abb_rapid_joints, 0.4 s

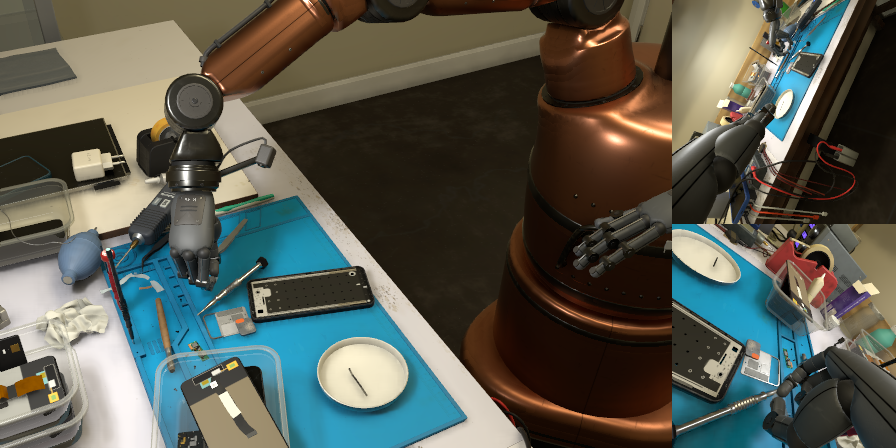R joints 45 60 8 41 18 50 -68, 573 -535 781, 0 10 -100, 98 21 2, 0, tips 15 31 91, 15 47 92, 6 37 57, -9 35 50. L joints 1 39 23 112 -56 6 0, 486 -43 867, 15 -3 -99, -47 88 -10, 24, tips 46 -87 62, 22 -120 81, 4 -128 85, -15 -121 82. Torso joints 15. Camera 1158 -187 1399, -75 -24 -62, -31 95 0
T_ROB_R: MoveAbsJ [45.0,60.4,7.7,41.0,18.1,49.6,-68.1], vmax, fine, tool0;
T_ROB_R: g_MoveTo 0.0;
T_ROB_R: Set_thumb [14.7,31.2,90.5];
T_ROB_R: Set_index [15.4,46.8,92.2];
T_ROB_R: Set_middle [5.6,36.8,57.0];
T_ROB_R: Set_ring [-8.6,35.1,50.0];
T_ROB_L: MoveAbsJ [1.4,39.3,23.2,112.0,-56.2,5.6,0.1], vmax, fine, tool0;
T_ROB_L: g_MoveTo 24.5;
T_ROB_L: Set_thumb [46.1,-87.2,62.5];
T_ROB_L: Set_index [22.4,-120.2,81.1];
T_ROB_L: Set_middle [3.9,-128.4,85.4];
T_ROB_L: Set_ring [-15.1,-121.5,82.4];
Set_torso [14.5];

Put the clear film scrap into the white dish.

T_ROB_R: MoveAbsJ [40.9,53.4,7.8,58.0,19.0,36.6,-64.9], vmax, fine, tool0;
T_ROB_R: Set_thumb [14.8,34.2,89.3];
T_ROB_R: Set_index [15.5,43.2,90.3];
T_ROB_R: Set_middle [5.6,36.8,56.9];
T_ROB_R: Set_ring [-8.6,35.1,49.9];
T_ROB_L: g_MoveTo 24.2;
T_ROB_L: Set_thumb [46.8,-87.2,61.7];
T_ROB_L: Set_index [22.3,-120.5,80.8];
T_ROB_L: Set_middle [3.8,-128.4,85.3];
T_ROB_L: Set_ring [-15.2,-121.6,82.3];
